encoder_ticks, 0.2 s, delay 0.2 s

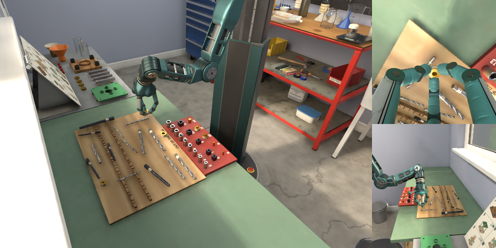R joints 26 14 99 -41 -103 -110, 390 -227 59, 0 0 -100, 33 95 0, 13, tips 0 -14 152, 13 8 152, -13 8 152. Torso joints 671. Base. Camera 1065 385 657, -69 -41 -60, -52 85 1
2338,2203,3174,1580,874,801,13,0,-14,152,13,8,152,-13,8,152,671,0,0,2048

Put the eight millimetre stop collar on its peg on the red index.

2143,2175,3275,1596,860,684,0,0,1,144,-7,-4,139,6,-4,140,671,0,0,2048
